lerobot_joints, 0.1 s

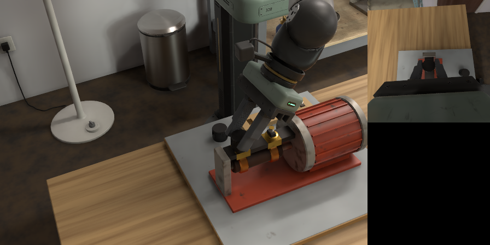R joints 14 70 -36 30 2 67 64, 721 -408 141, 4 -59 -81, -100 -6 0, 31. Torso joints 520. Camera 1267 -674 706, -72 22 -65, 36 93 -8
{"j1.pos": 13.9, "j2.pos": 70.3, "j3.pos": -36.2, "j4.pos": 29.6, "j5.pos": 2.0, "j6.pos": 66.6, "j7.pos": 63.7, "grip.pos": 28, "t1.pos": 519.8}

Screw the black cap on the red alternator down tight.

{"j1.pos": 12.3, "j2.pos": 66.8, "j3.pos": -35.1, "j4.pos": 37.5, "j5.pos": 1.7, "j6.pos": 59.7, "j7.pos": 58.8, "grip.pos": 37, "t1.pos": 519.7}
